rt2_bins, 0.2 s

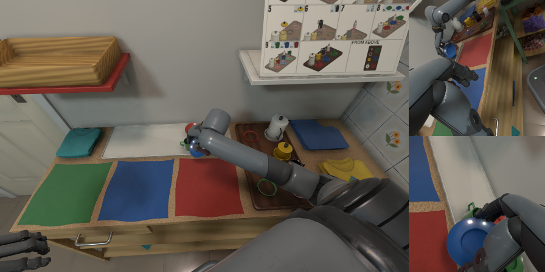R 529 -230 92, -3 -12 -99, 97 25 -6, 84, tips 16 -2 123, 29 101 125, 6 97 125, -13 42 57. L 312 280 238, 0 0 -100, -17 99 0, 96, tips 17 13 122, 29 -106 123, 6 -107 125, -18 -107 121. Base. Head -28 48. Camera 120 -37 659, 59 -31 -74, -47 -88 0

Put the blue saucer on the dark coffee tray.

0 108 110 127 127 128 111 70 128 128 128 128 128 128 128 128 128 128 128 128 128 128 128 128 128 128 0 128 128 128 128 128 128 128 128 128 128 128 128 128 128 128 128 128
